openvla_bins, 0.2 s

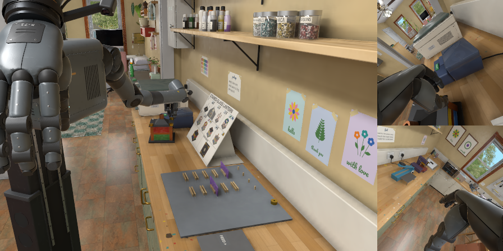R -161 14 359, -1 95 33, 19 32 -93, 96, tips 17 -13 122, 29 106 123, 6 107 125, -18 107 121. L -96 -62 1833, 1 94 33, 44 30 -85, 23, tips 20 -29 123, 25 -68 124, 6 -68 125, -13 -40 66. Base. Camera 660, 0 -95 -32

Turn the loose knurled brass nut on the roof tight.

128 128 128 128 128 128 255 128 128 128 128 128 128 128 128 128 128 128 128 127 131 122 128 128 128 83 128 129 128 128 128 128 128 128 128 128 128 128 128 128 128
